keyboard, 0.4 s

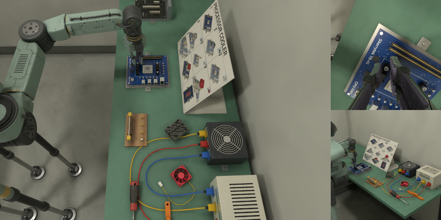R -104 895 762, 0 100 0, 84 0 54, 16. Camera 1745, 3 87 48, 100 -3 0

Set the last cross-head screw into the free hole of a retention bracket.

> d7 r27 s78 e6 z3
